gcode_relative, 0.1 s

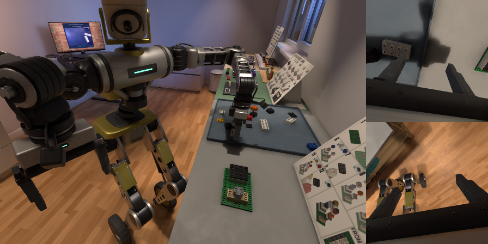R 331 -327 225, 0 0 -100, 0 -100 0, 110. L 361 276 78, 0 -1 -100, 47 -88 1, 80. Base. Camera 658 -357 520, -60 61 -51, 71 70 1

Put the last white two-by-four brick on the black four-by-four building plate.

T2 G91 G1 X-11.0 Y16.2 Z-5.4
